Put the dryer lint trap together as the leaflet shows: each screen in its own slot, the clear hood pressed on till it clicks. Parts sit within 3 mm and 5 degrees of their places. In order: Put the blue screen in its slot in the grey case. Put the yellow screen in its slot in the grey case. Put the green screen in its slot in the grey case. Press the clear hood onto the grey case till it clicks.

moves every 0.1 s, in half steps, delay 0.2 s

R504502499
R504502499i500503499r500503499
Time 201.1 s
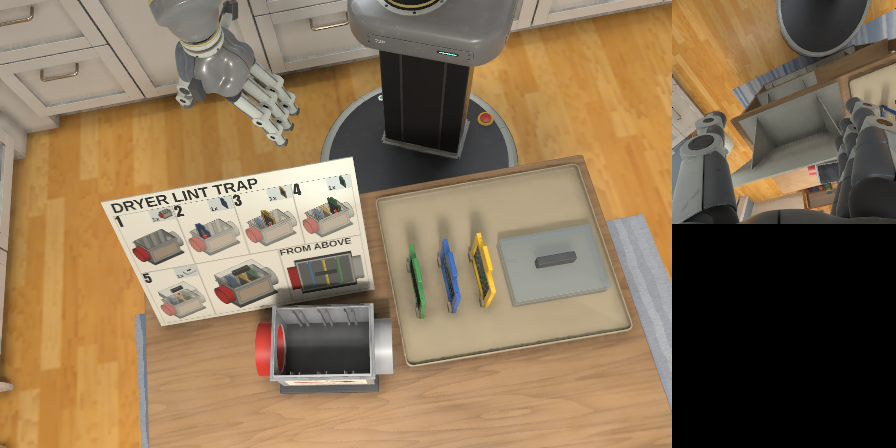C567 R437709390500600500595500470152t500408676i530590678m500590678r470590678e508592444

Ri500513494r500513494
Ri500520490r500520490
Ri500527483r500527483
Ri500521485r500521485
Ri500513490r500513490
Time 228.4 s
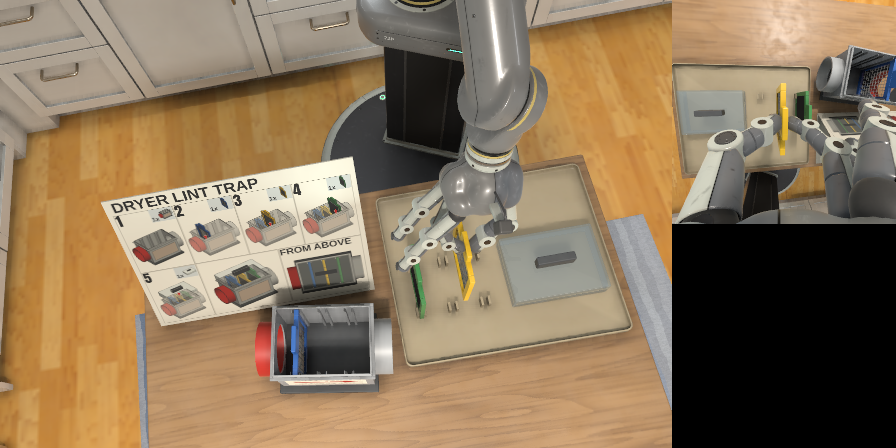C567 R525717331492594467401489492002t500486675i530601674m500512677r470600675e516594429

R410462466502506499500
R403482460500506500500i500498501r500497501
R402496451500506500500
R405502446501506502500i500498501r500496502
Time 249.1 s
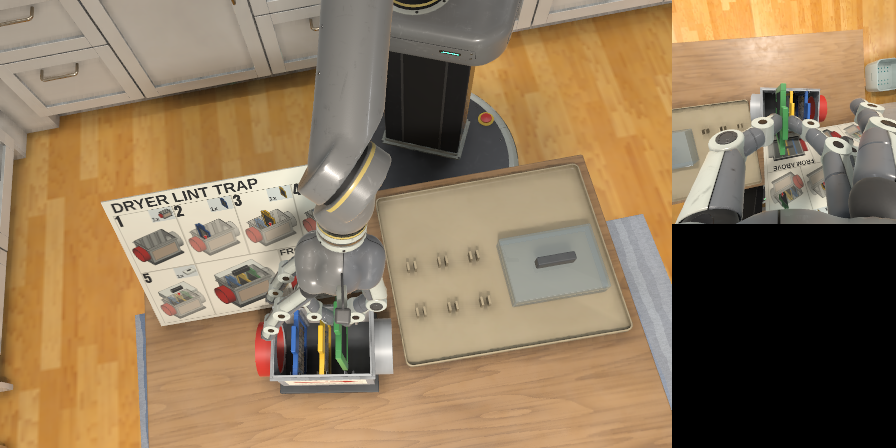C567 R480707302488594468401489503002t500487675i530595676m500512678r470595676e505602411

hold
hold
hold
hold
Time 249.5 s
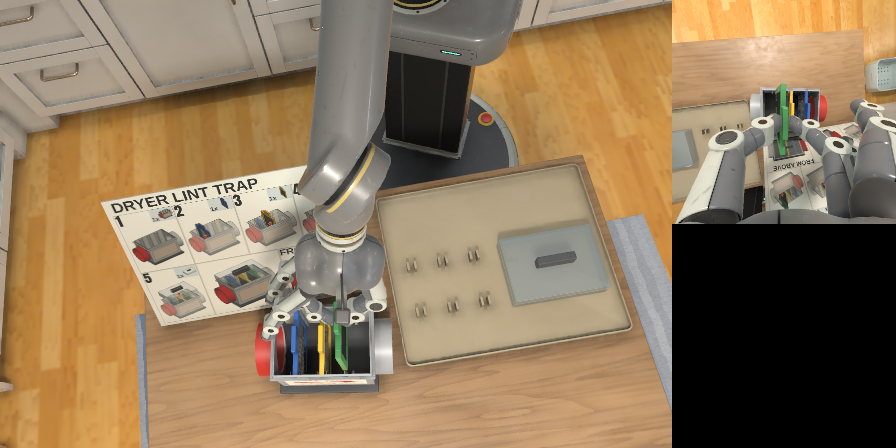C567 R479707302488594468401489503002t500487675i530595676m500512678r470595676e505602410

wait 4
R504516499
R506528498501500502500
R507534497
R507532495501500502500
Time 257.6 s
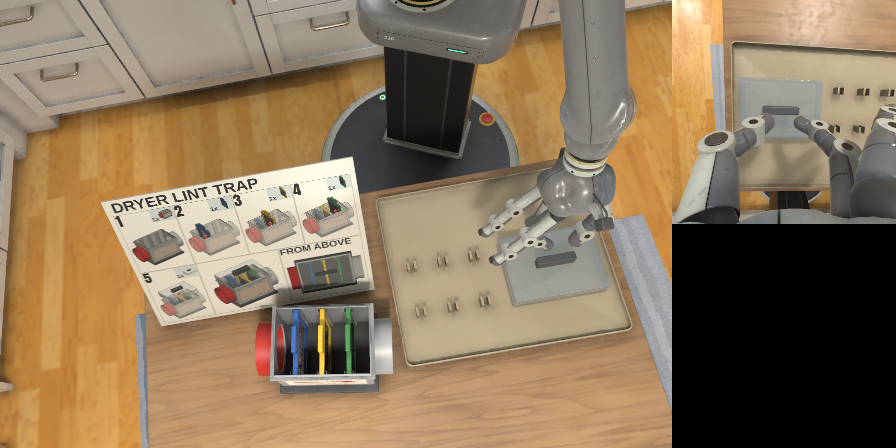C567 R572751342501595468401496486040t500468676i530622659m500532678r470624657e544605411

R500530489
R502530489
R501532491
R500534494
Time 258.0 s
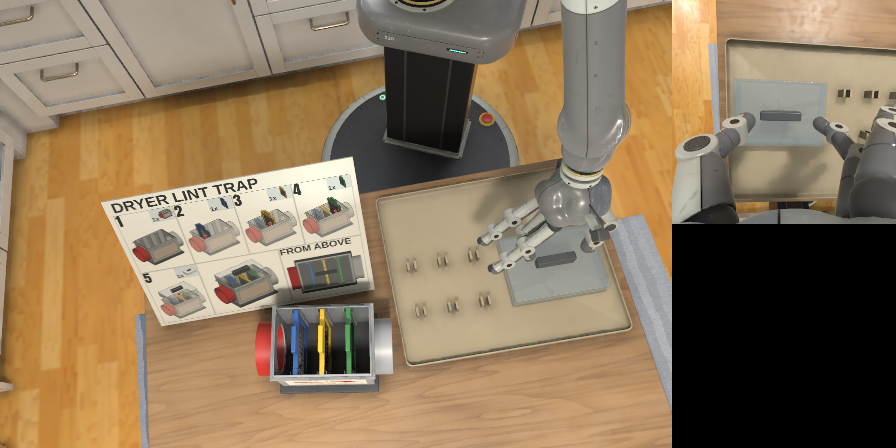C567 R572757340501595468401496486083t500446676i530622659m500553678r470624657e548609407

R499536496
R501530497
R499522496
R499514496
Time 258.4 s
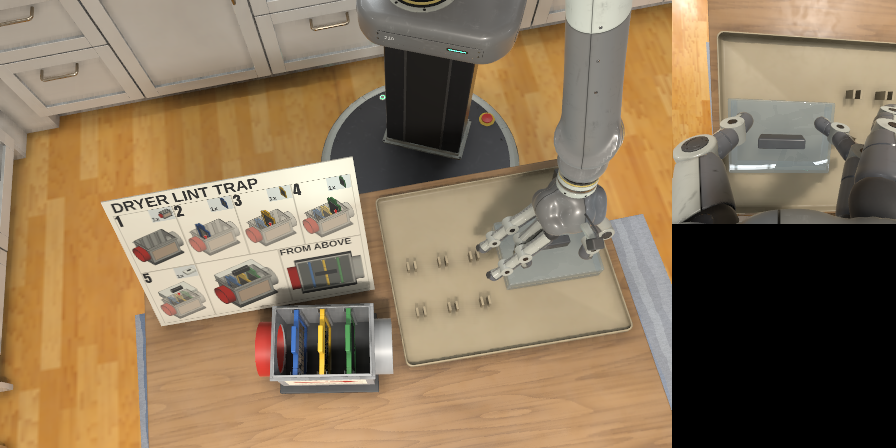C567 R572764340501595468401496486084t500445676i530622659m500553678r470624657e553613404

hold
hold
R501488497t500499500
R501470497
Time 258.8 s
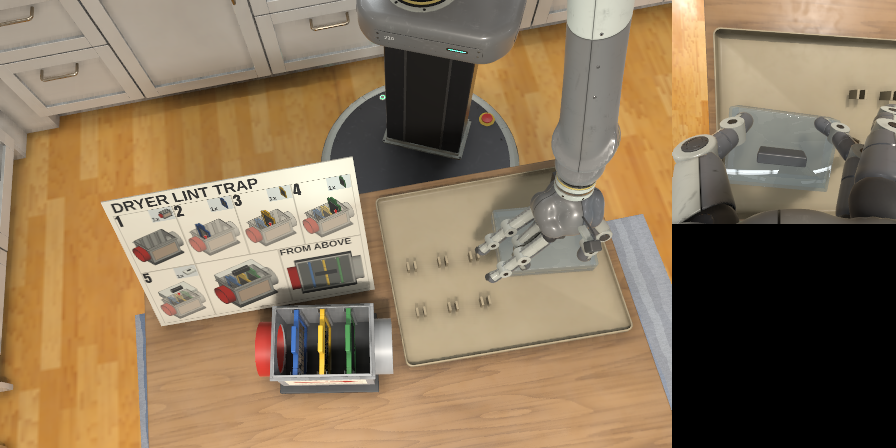C567 R572765340501595467401496486084t500445676i530622659m500553678r470624657e554614403

R499452498
R498442501
R498442511502502499500e455456549
R495450526502506499500
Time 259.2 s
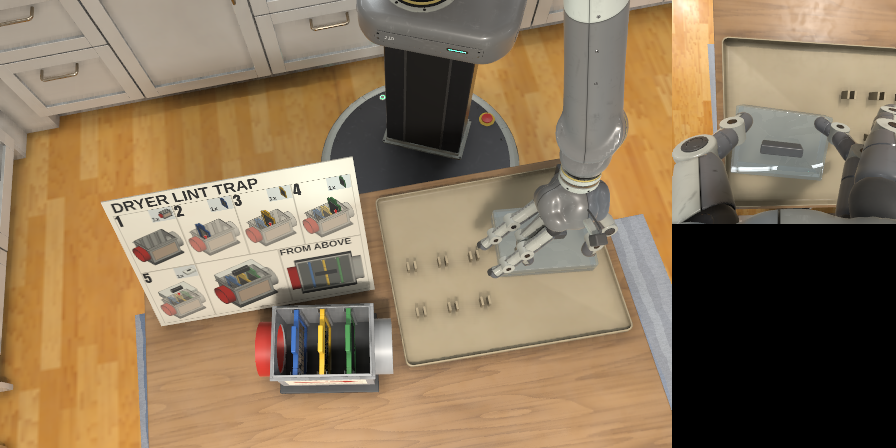C567 R572755340501594467401496486085t500445676i530622659m500553678r470624657e548608408

R492470541502508499500
R492490552503508501500
R492500546503508501500
R492502535503508501500
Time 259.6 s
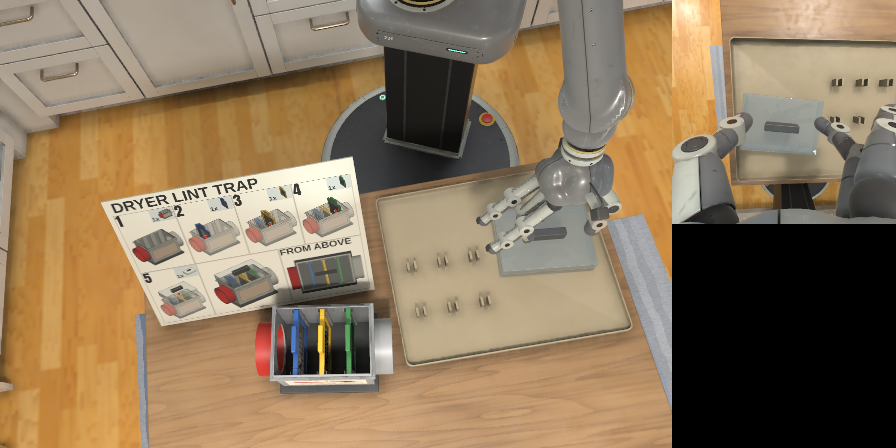C567 R571747349500595468400497491085t500445676i530622659m500553678r470624657e543601417

R495502526503506501500
R497502516
hold
R497504499
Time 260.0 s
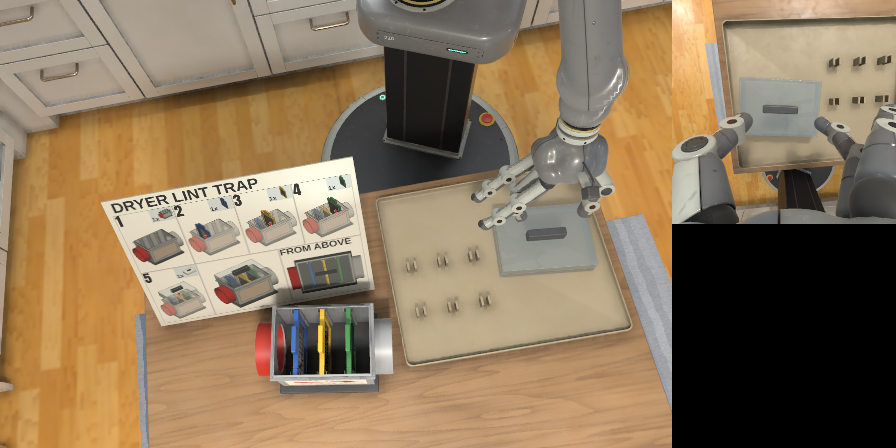C567 R570747356498595469400496496085t500445676i530622659m500553678r470624657e543600422

hold
hold
R501520491
R503540484500502500500
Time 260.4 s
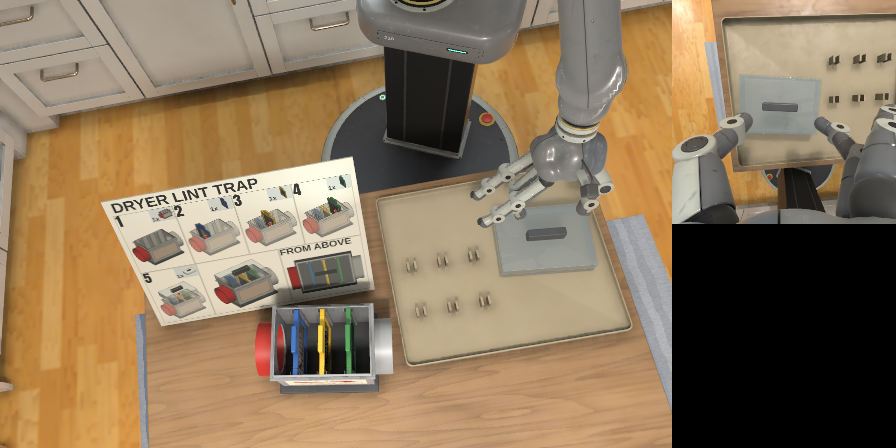C567 R569747356498595469400496496085t500445676i530622659m500553678r470624657e543600422

R503554480
R503558480e560528488
R501552485e561526498
R502542493e552520508
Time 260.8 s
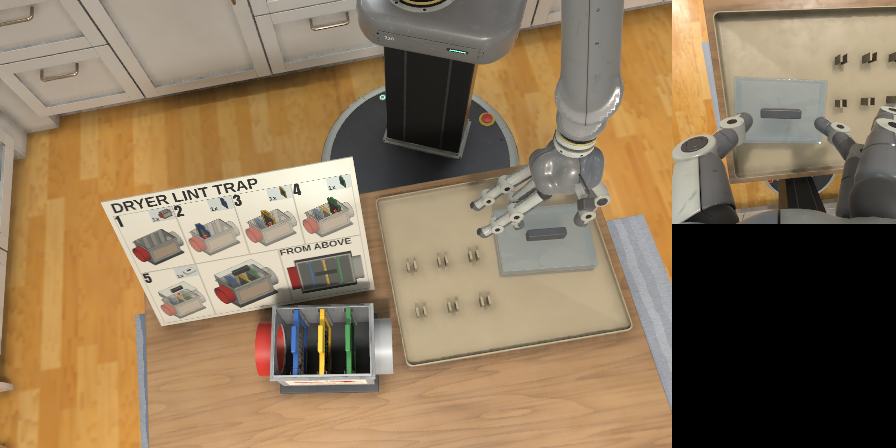C567 R570758353497595469400496497085t500445676i530622659m500553678r470624657e552606415

R500532496e541514512
R499522496
R499512496
R499506498
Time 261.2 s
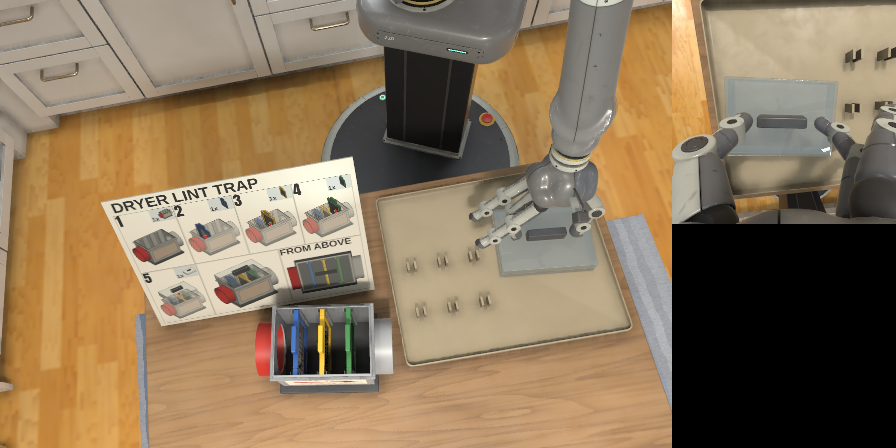C567 R570765352497595469400496496085t500445676i530622659m500553678r470624657e559611412

hold
hold
Rt500504500i500503497m500496500
Rm500495500
Rt500505500m500495500
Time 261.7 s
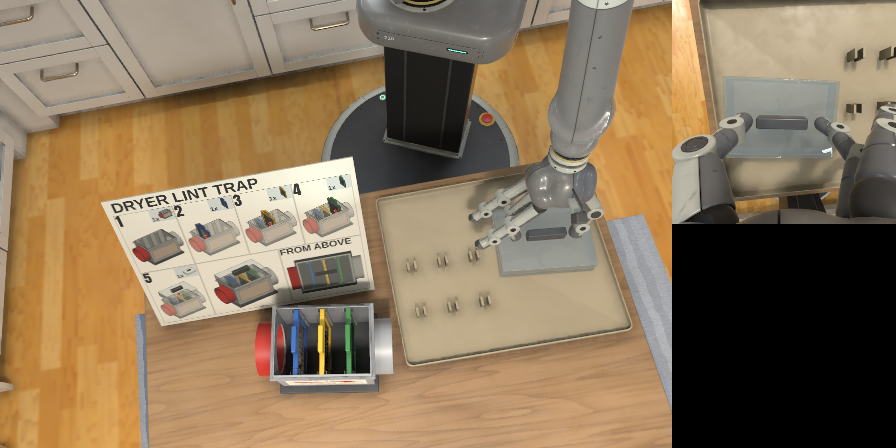C567 R570765352498595469400497497084t500445676i530622659m500553678r470624657e560611412

Rt500505500i500503497m500495500
Rm500495500
R499504496t500505500m500495500
Rt500505500m500495500
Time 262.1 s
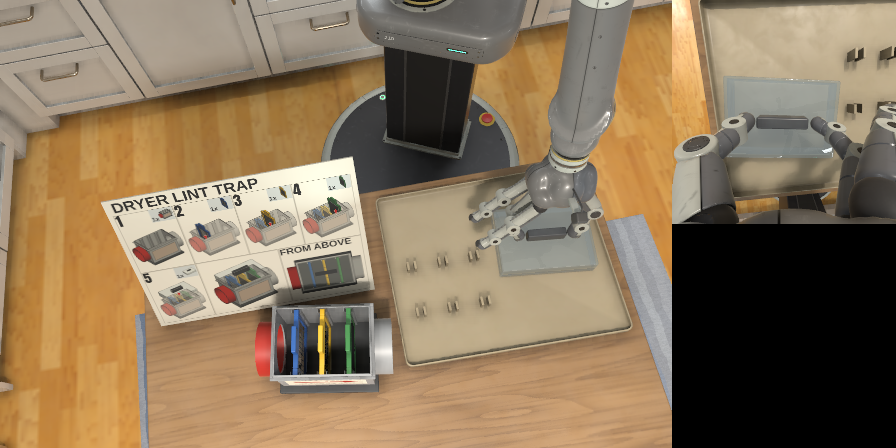C567 R570765353498595469400497496074t500449676i530621660m500546678r470624657e560611412

Rm500495500
Rt500505500m500495500
Rt500505500m500499500
Rt500507499i500502498m500489498r500498502
Rt500515497i500499501m500477494r500494505
R499500496t500522496i500495504m500467491r500493506
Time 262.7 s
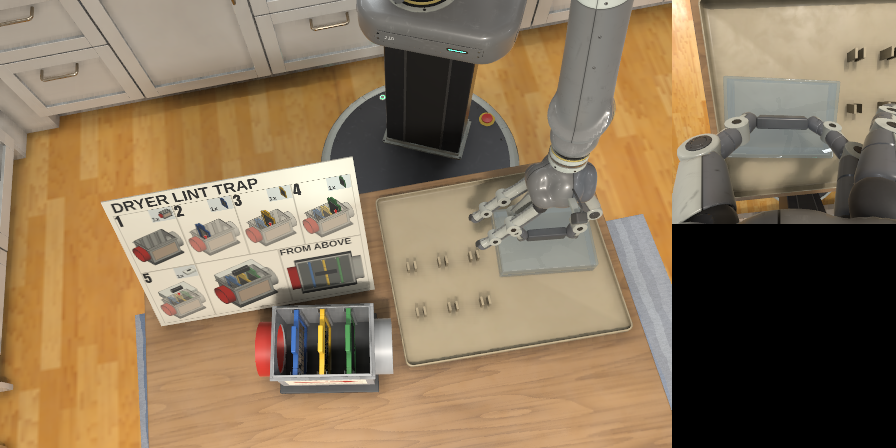C567 R570765352498595469400497496066t500452676i530621661m500542678r470624657e560611412

R499484496i500493505r500492506
R500464496t500522496i500492506m500467491r500492506
R496448495i500492505r500492506
R486438492i500492505r500492505
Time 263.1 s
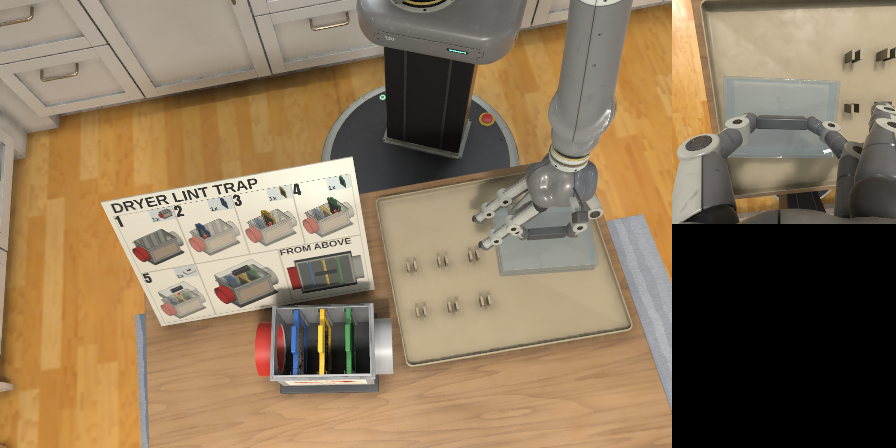C567 R570761352498595469400496497063t500453676i530613666m500540678r470615665e556608414

R462440478i500493504r500492505
R435446465i500492504r500492505
R420452458i500493504r500492505
R416452455500502500500i500493503r500491504
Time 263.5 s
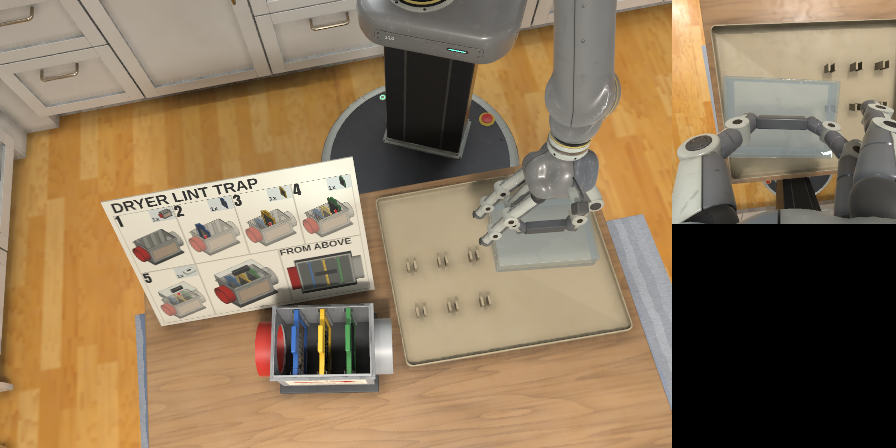C567 R562748348497595469400496497063t500453676i530603672m500540678r470605671e542601418

R416452455
R417454457i500496502r500495502
R415460455
R414464454
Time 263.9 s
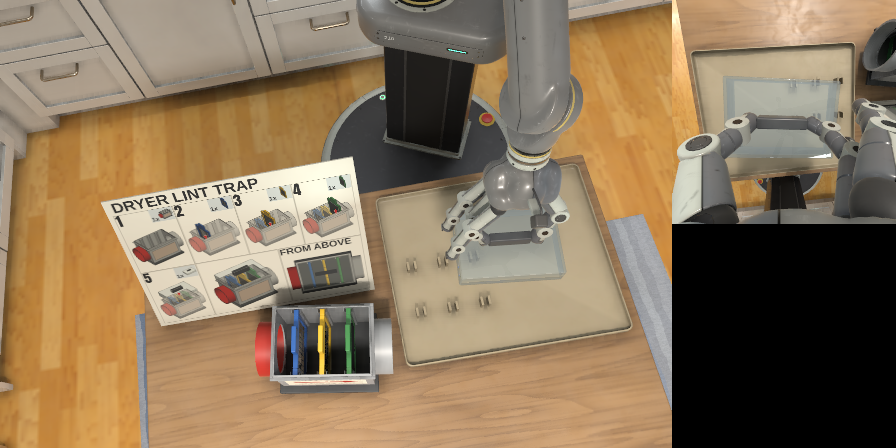C567 R544737339497595469400496497063t500453676i530596675m500540678r470596675e529597420

R412468454500502500500
R411472452
R409476451
R407482452501502502500
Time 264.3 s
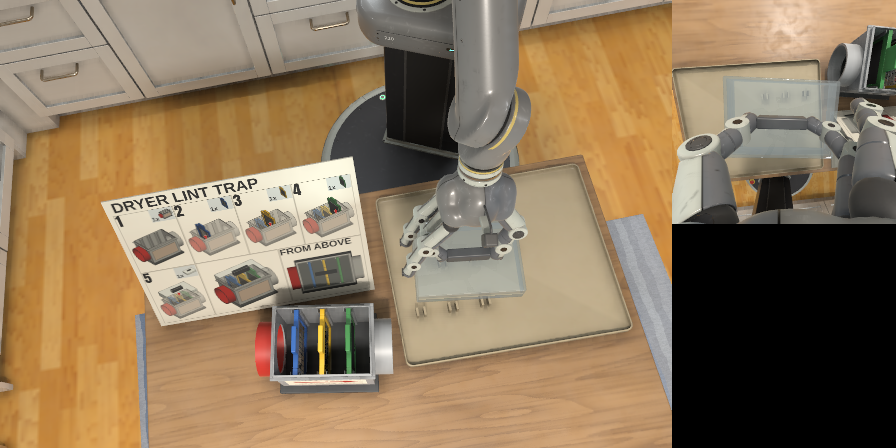C567 R524729330498595469400497498063t500453676i530595676m500540678r470595676e520597420

R408488454
R409492453
R409494451500502500500
R407496452
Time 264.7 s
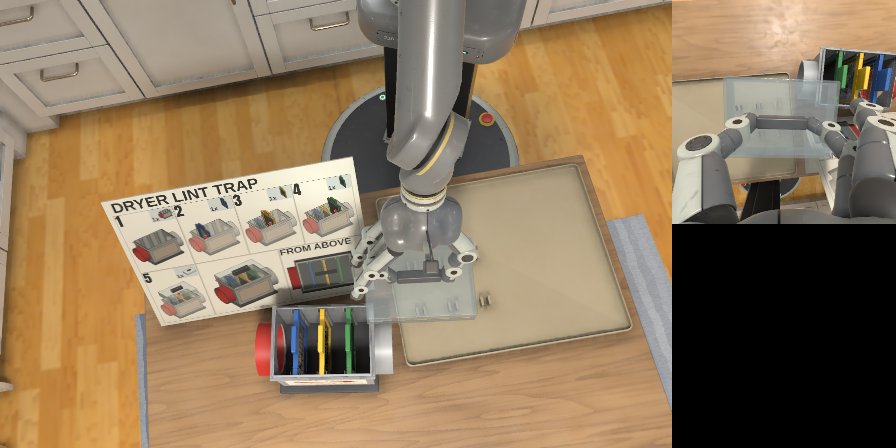C567 R504726320497595469400496499063t500453676i530595676m500540678r470595676e514599414

R407500452498502501500
R409502453
R420502458
R430500462
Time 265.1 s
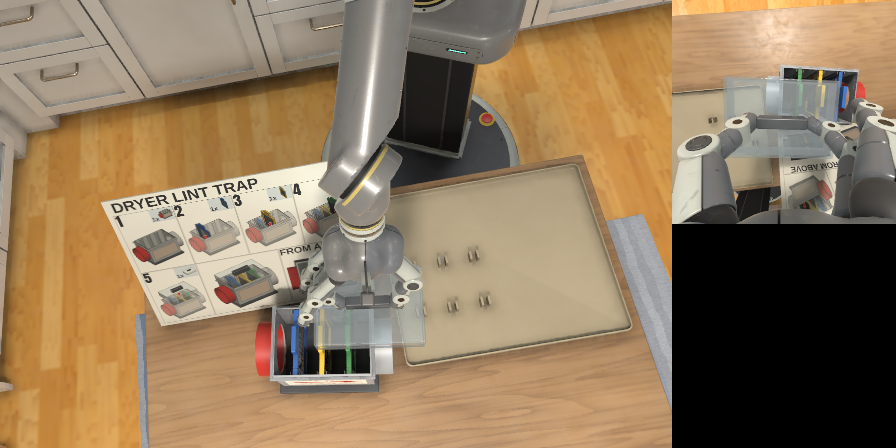C567 R484725309497595469400497500063t500453676i530595676m500540678r470595676e506604406

R446500469
R461500476499502503500
R479498484
R496496491
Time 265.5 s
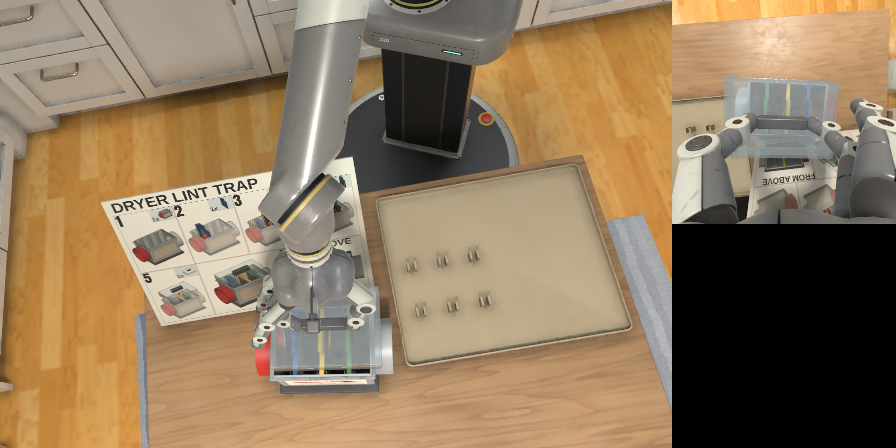C567 R469726303497595469400497500063t500453676i530595676m500540678r470595676e501608401

R509496496
hold
hold
hold
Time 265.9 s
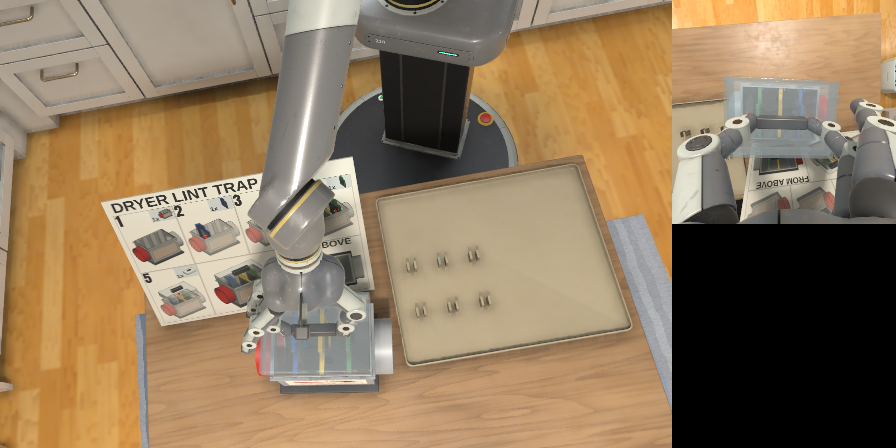C567 R469725302496595469400496501063t500453676i530595676m500540678r470595676e501608401

hold
hold
R497504497
R497504497
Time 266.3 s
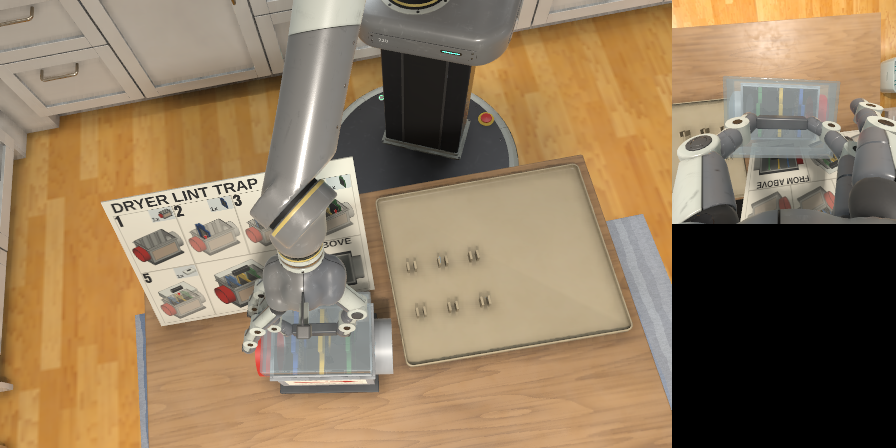C567 R468725302496595469400496501063t500453676i530595676m500540678r470595676e501608401

R501504497502500499500
hold
R507500497500500500500
hold
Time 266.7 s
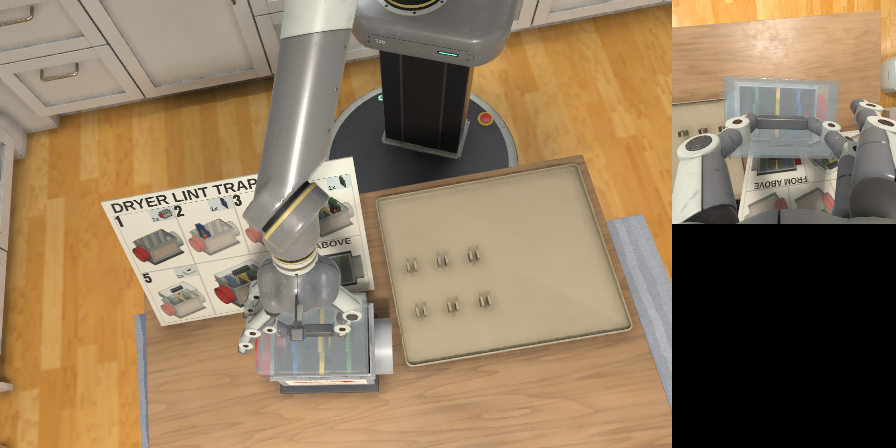C567 R467726301496595469400497501063t500453676i530595676m500540678r470595676e501608401

hold
hold
hold
hold
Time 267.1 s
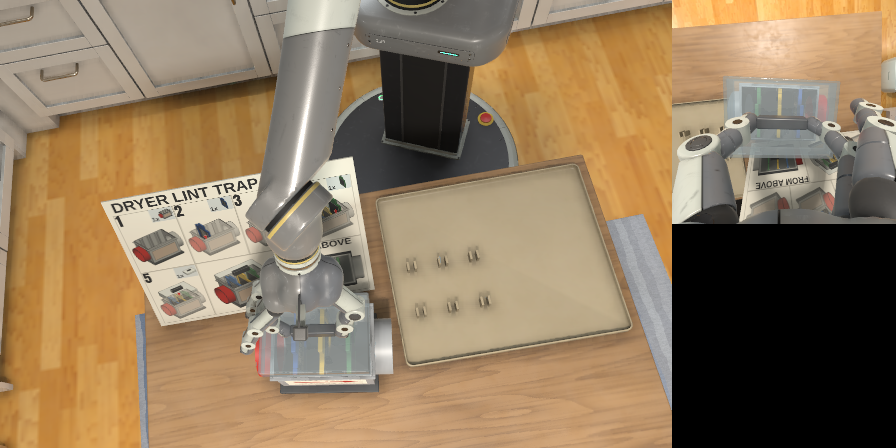C567 R467725301496595469400496501063t500453676i530595676m500540678r470595676e501608401

hold
hold
hold
hold
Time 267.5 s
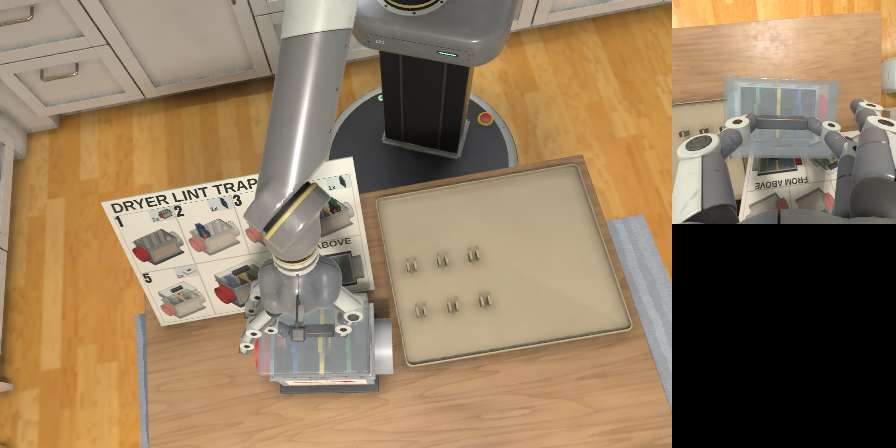C567 R467725301496595469400496501063t500453676i530595676m500540678r470595676e501608401

hold
R504502499
hold
hold
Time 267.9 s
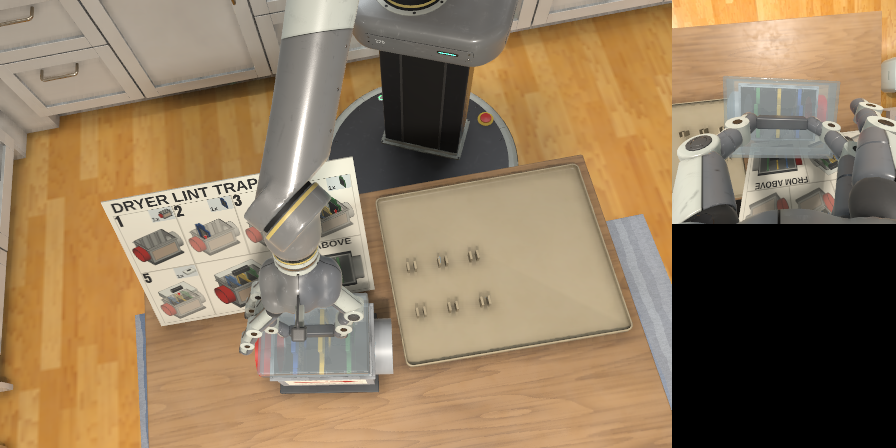C567 R467725301496595469400496501063t500453676i530595676m500540678r470595676e501608401

hold
R504518500
R507536502e471510496
R507544502
R503540501
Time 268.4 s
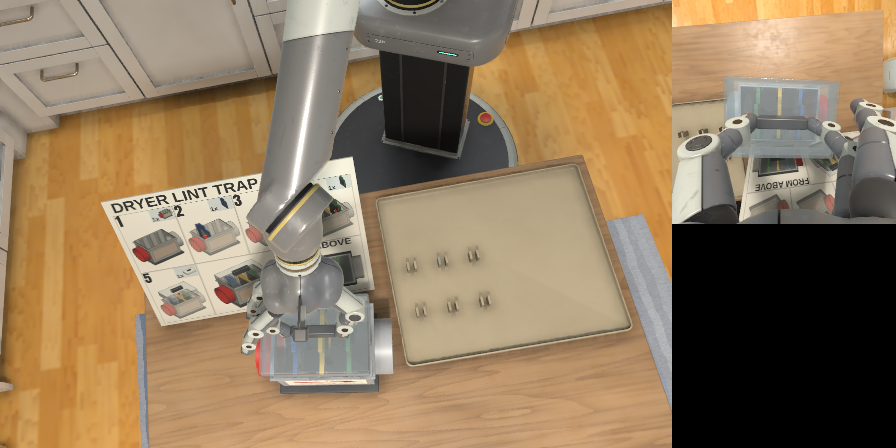C567 R468729301496595469400496501063t500453676i530595676m500540678r470595676e500609400

R504530500
R504522499
R504522499
R502524499
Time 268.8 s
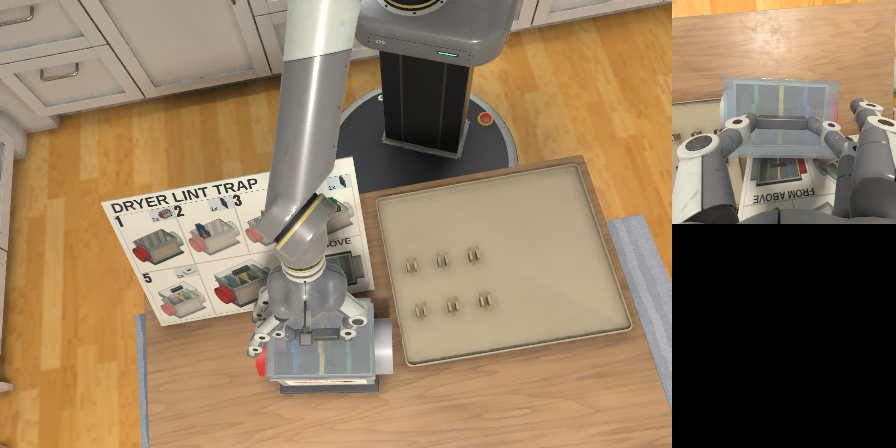C567 R468736302496595469400496501063t500453676i530595676m500540678r470595676e499611397

R502526499502500499500
R502530499
R500530500
hold
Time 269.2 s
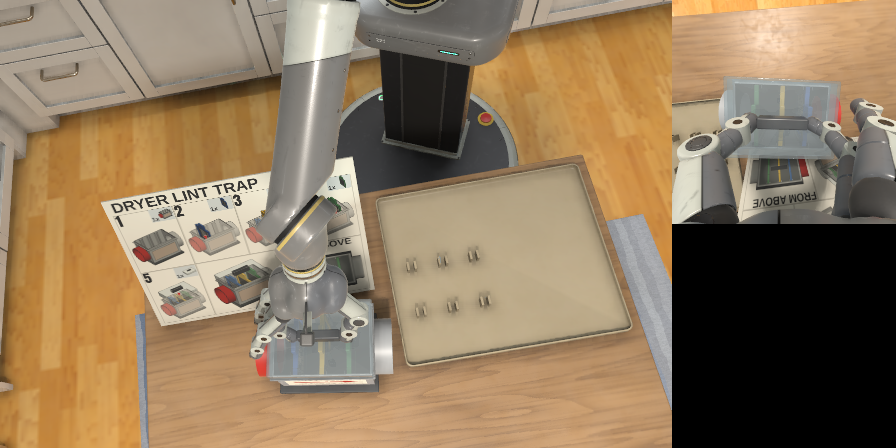C567 R468737302497595469400498501063t500453676i530595676m500540678r470595676e497612396

R499530498
hold
R499528498
R499520498
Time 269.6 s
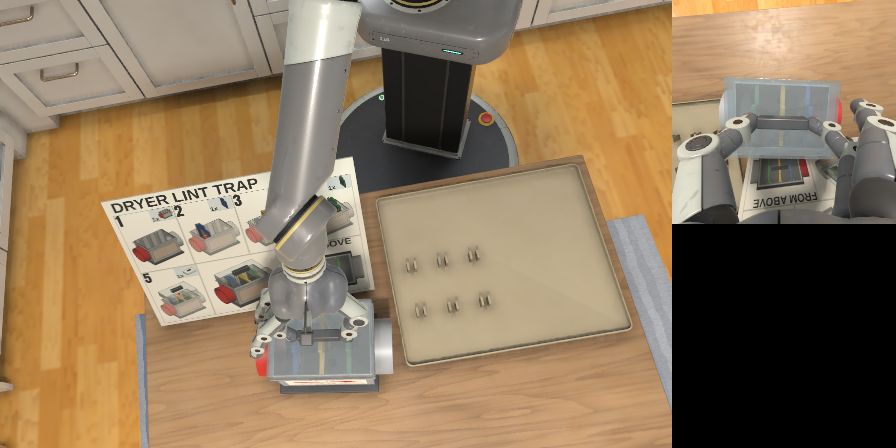C567 R468737302498595468400498501063t500454675i530595676m500540678r470595676e496613396

R499510498
R499504498
R502498499
R502498499
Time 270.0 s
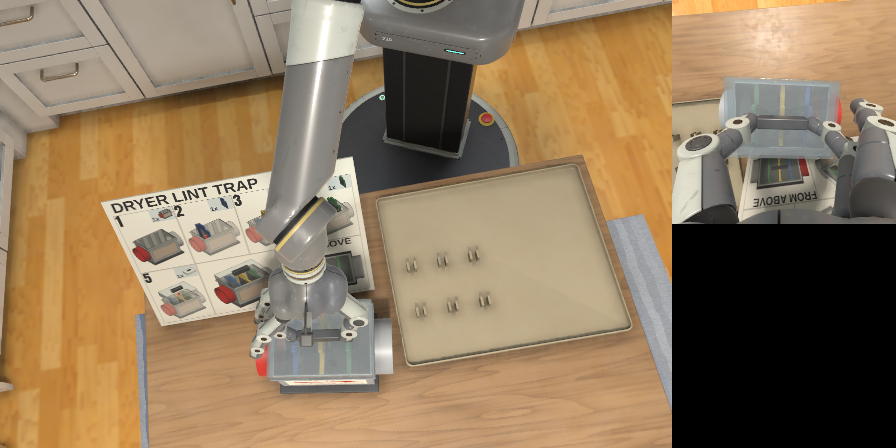C567 R468737302497595469400497501063t500453676i530595676m500540678r470595676e496613395

hold
hold
hold
R504502499t500512499m500484497
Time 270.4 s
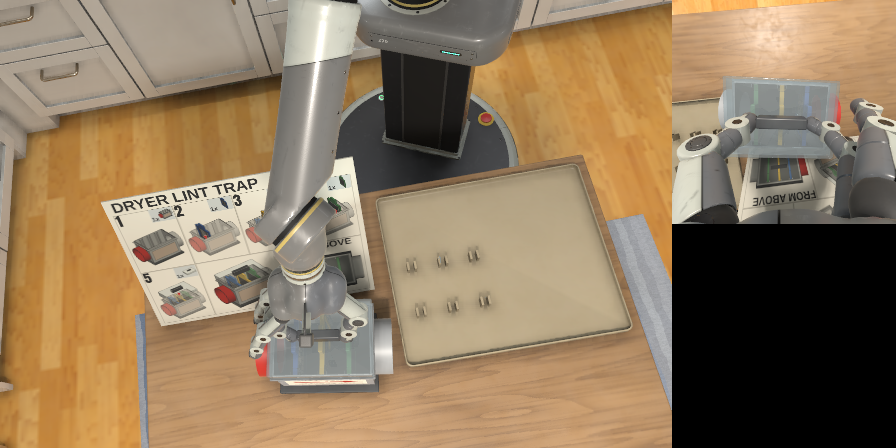C567 R468737302497595470400497500063t500452676i530595676m500539678r470595676e497612396

R504500499t500499500m500499500
R504486499t500499500m500501500
R504468499t500498500m500502500
R506446504t500497500m500503500
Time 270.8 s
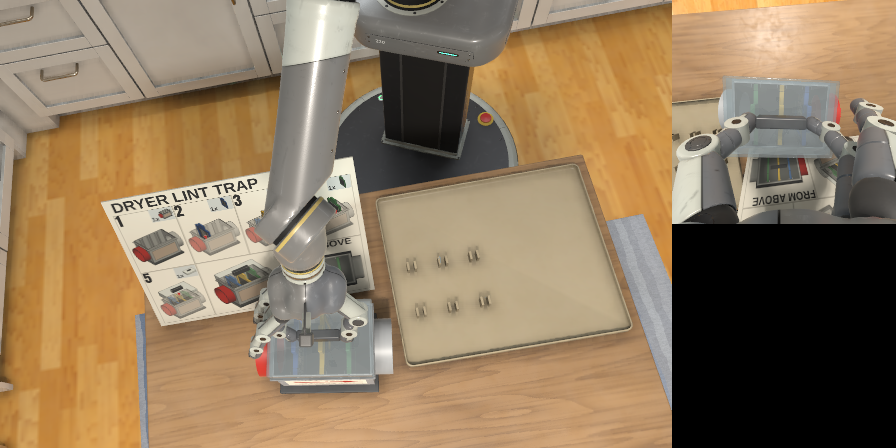C567 R468736302497595470400497501067t500450676i530595676m500540678r470595676e498611397

R508436514t500493500i500508496m500511500r500509496
R513434529i500517491m500512500r500517491
R519438544t500497500i500518489r500517490
R520446548i500514490r500516489
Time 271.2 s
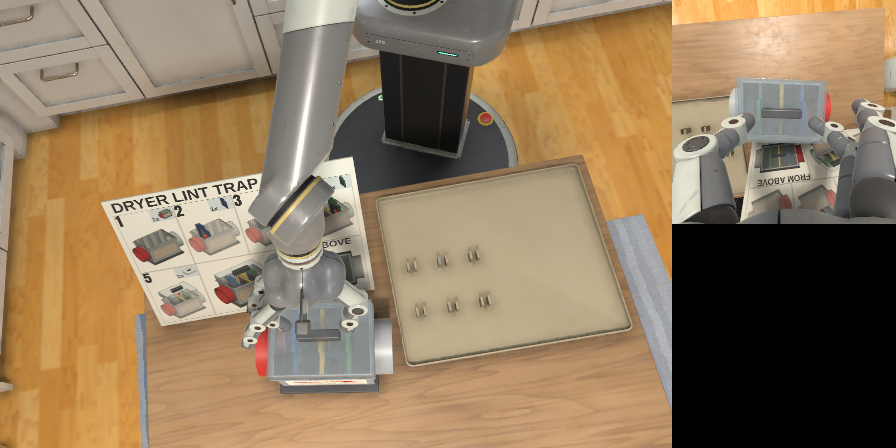C567 R469722305497595469400497501080t500445676i530604672m500549678r470603672e502605406

R516456543i500511492r500514490
R514466536i500510492r500510492
R511474528i500507494r500506495
R506484517
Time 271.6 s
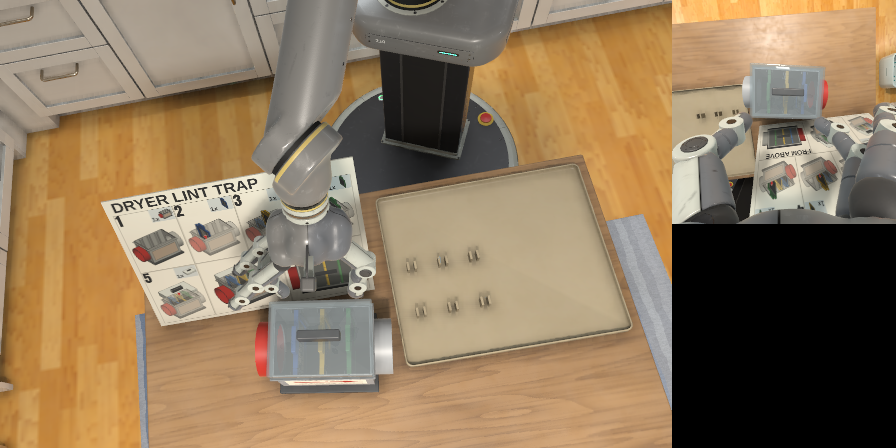C567 R472711315497595469400497501085t500444676i530620661m500553678r470622660e505598418

R503492507i500502498
R501500502
hold
hold
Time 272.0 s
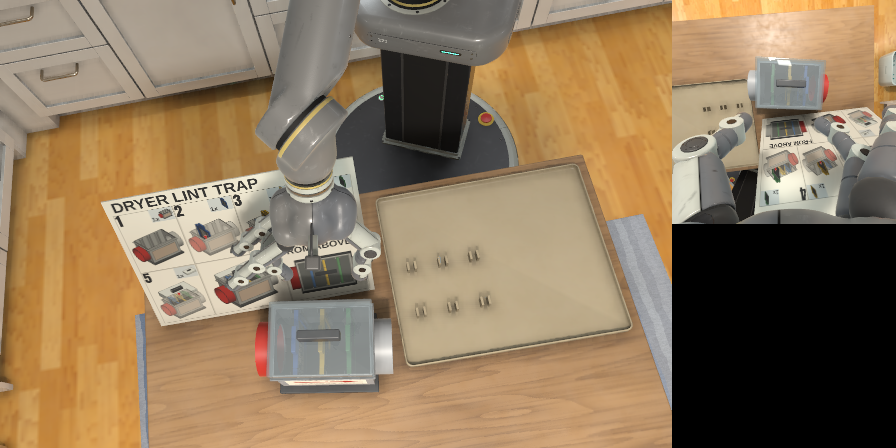C567 R474707319497595469400497501085t500444676i530624657m500553678r470625657e506597421

hold
hold
hold
hold
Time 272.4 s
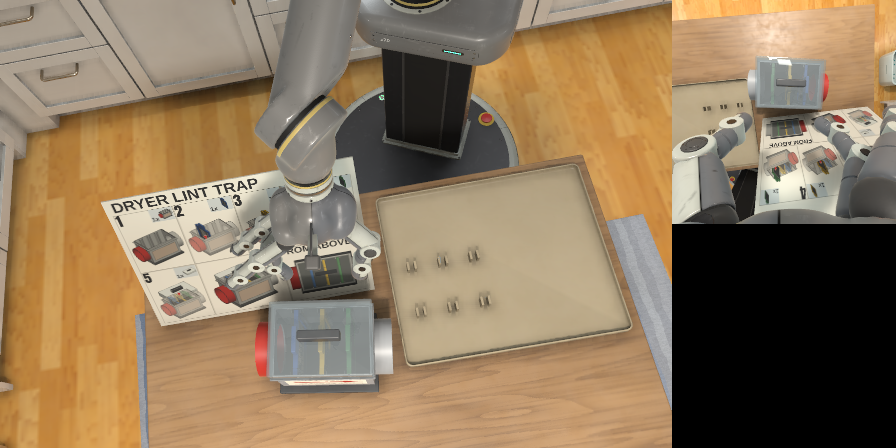C567 R474707319497595470400497501085t500444676i530624657m500553678r470625657e506597421

hold
hold
hold
hold
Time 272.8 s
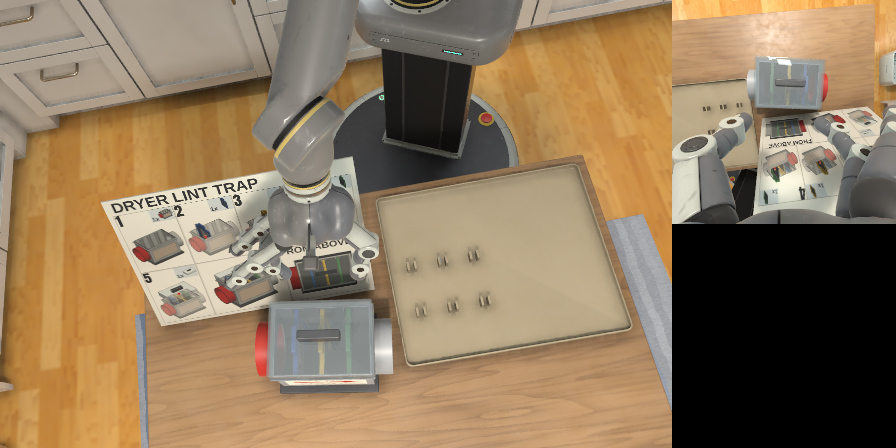C567 R473708319497595470400497501085t500444676i530624657m500553678r470625657e506597420

hold
hold
hold
hold
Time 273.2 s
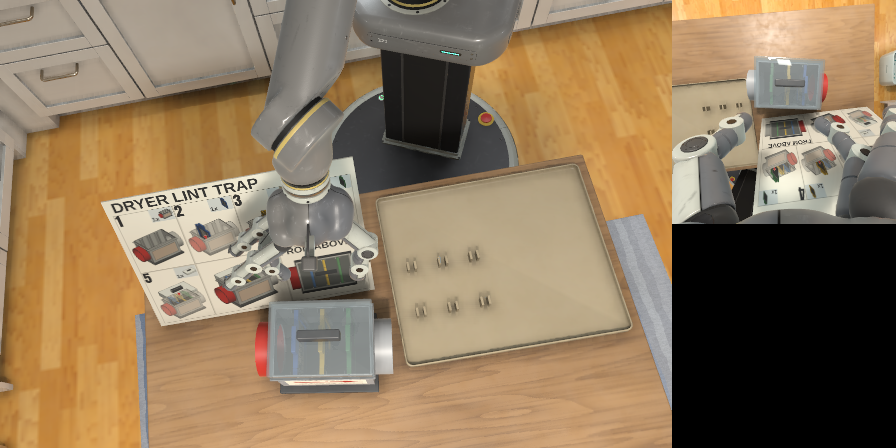C567 R473708319497595470400497501085t500444676i530624657m500553678r470625657e506597421

hold
hold
hold
hold
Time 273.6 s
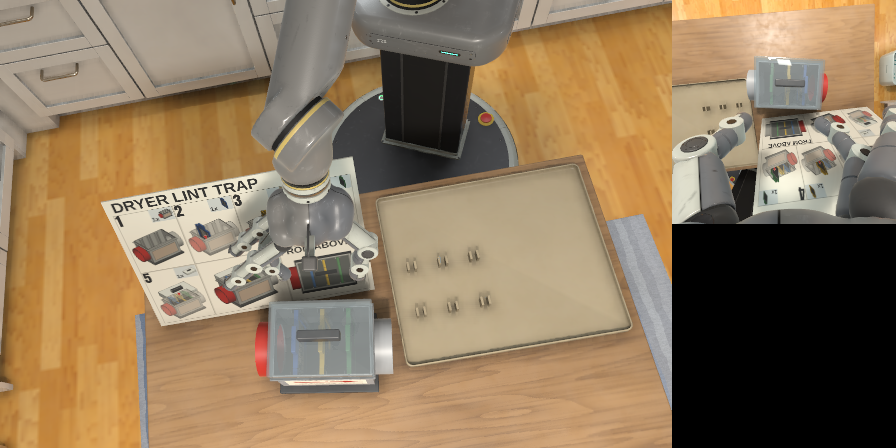C567 R473708319497595470400497501085t500444676i530624657m500553678r470625657e506597421

done
